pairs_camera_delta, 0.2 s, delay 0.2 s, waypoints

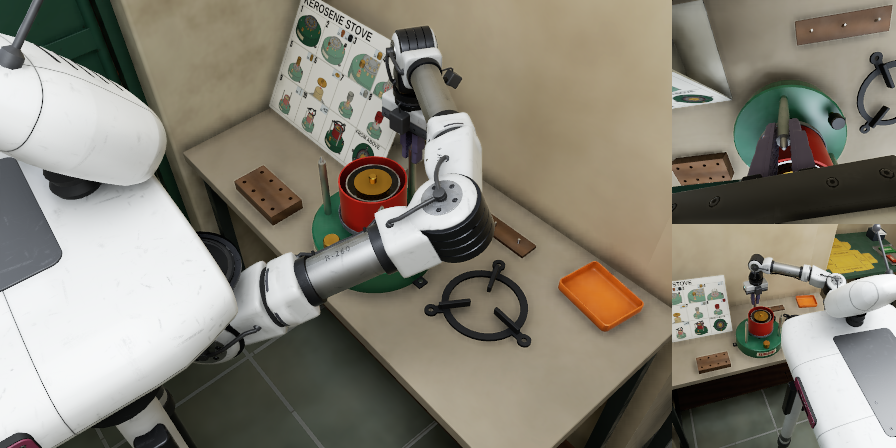R 144 -133 1186, 8 68 73, 68 50 -54, 14. Base. Camera 1773, -8 -68 -73

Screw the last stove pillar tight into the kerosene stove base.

position x=+0 y=+0 z=+1 rotation rx=+4.1 ry=+35.1 rz=+37.5 grip=-6 | base forward=+0 left=+0 turn_left=+0.0
